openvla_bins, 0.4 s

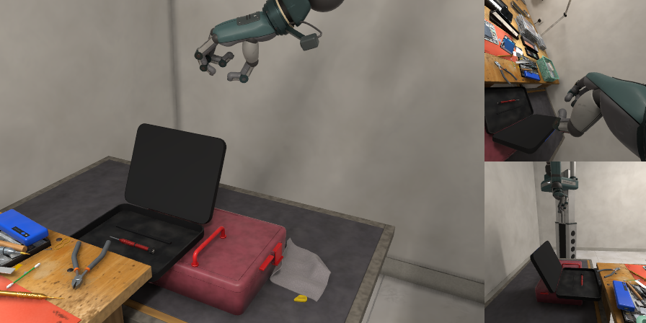R -41 -151 821, -33 73 60, -94 -25 -21, 10, tips 18 29 106, 18 65 107, 6 43 74. Camera 616, 1 -91 -41

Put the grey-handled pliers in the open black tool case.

62 131 89 151 103 102 28 128 128 128 128 128 128 128 128 128
